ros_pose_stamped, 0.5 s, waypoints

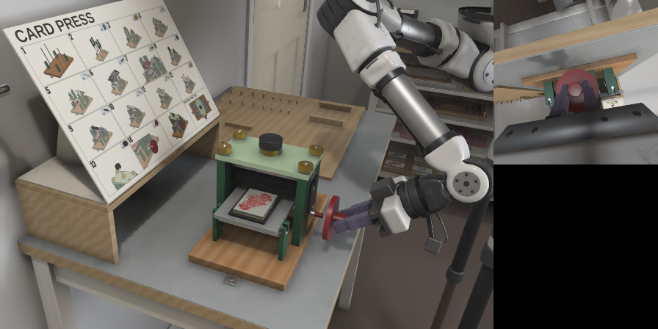R 429 394 66, 81 -3 -59, 3 100 -1, 25. Base. Camera 357 1095 550, 30 -82 -48, -93 -37 4
pose: {position: {x: 0.4287, y: 0.3938, z: 0.0659}, orientation: {x: 0.011, y: 0.891, z: -0.010, w: 0.454}}
gripper: {position: 0.0250}
base: {forward: 0.0000, left: 0.0000, turn_left: 0.000}

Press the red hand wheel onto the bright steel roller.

pose: {position: {x: 0.4419, y: 0.3916, z: 0.0655}, orientation: {x: 0.011, y: 0.891, z: -0.010, w: 0.454}}
gripper: {position: 0.0124}
base: {forward: -0.0001, left: -0.0001, turn_left: 0.000}
